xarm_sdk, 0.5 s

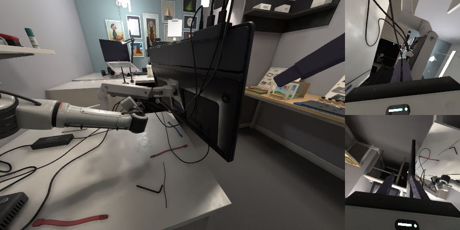R 437 -208 372, 72 21 -66, -42 89 -18, 56. L 722 299 193, 88 48 -3, -20 43 88, 3. Base. Head 7 26. Camera 161 11 401, 89 11 -44, 12 -99 0
right.set_servo_cartesian([436.8, -207.9, 371.5, -164.8, 46.8, -143.6])
right.set_gripper_position(371)
left.set_servo_cartesian([722.1, 299.1, 193.0, 92.0, 28.3, 119.6])
left.set_gripper_position(20)
base.move(0.0, 0.0, 0.0)
head.move(7.0, 25.8)

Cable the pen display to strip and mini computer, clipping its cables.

left.set_servo_cartesian([731.9, 308.6, 177.7, 98.4, 37.0, 113.7])
left.set_gripper_position(0)
base.move(-0.1, 0.0, 0.0)
